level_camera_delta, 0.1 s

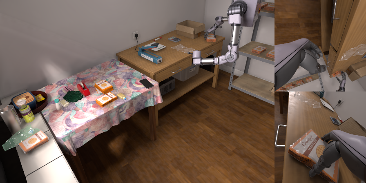R 806 1042 2537, 0 100 0, -100 0 1, 96, tips 15 -15 122, 26 104 125, 5 100 125, -16 102 122, -38 92 108. L 518 992 1986, 33 0 94, 0 -100 0, 33, tips 15 -23 124, 23 -71 125, 5 -71 125, -13 -71 122, -33 -71 109. Base. Camera 1064, -5 57 82, 100 9 0

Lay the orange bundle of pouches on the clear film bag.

R500501500500500500494t500506502i499492501m500495500r501490500l500499501 L500500500500500500499t500500500i500500500m500500500r500500500l500500500
